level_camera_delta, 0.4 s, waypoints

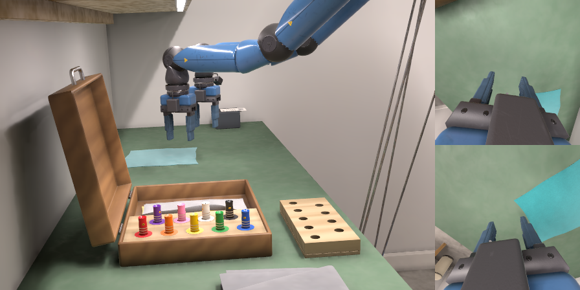R -51 312 1714, 0 100 0, -93 0 35, 55. L -123 312 1526, 0 100 0, -93 0 36, 56. Base. Camera 449, -1 22 98, 100 4 0

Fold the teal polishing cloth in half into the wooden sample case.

R500501501500500500500 L499500501500500500500 B548382561
